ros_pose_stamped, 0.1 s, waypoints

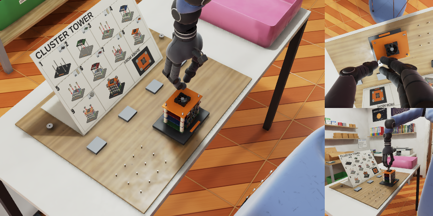R 590 -79 149, 0 -1 -100, -1 100 -1, 2, tips 0 -13 176, 15 12 178, -15 11 178. Camera -79 463 1088, 51 -35 -78, -57 -82 0
pose: {position: {x: 0.5899, y: -0.0786, z: 0.1488}, orientation: {x: 0.003, y: -1.000, z: 0.005, w: 0.002}}
gripper: {position: 0.0018}
thumb: {thumb_x: 0.0000, thumb_y: -0.0128, thumb_z: 0.1764}
index: {index_x: 0.0152, index_y: 0.0119, index_z: 0.1783}
middle: {middle_x: -0.0152, middle_y: 0.0110, middle_z: 0.1778}

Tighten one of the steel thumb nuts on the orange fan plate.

pose: {position: {x: 0.5902, y: -0.0786, z: 0.1482}, orientation: {x: 0.293, y: -0.956, z: 0.007, w: -0.002}}
gripper: {position: 0.0033}
thumb: {thumb_x: 0.0000, thumb_y: -0.0138, thumb_z: 0.1769}
index: {index_x: 0.0152, index_y: 0.0122, index_z: 0.1786}
middle: {middle_x: -0.0152, middle_y: 0.0121, middle_z: 0.1782}
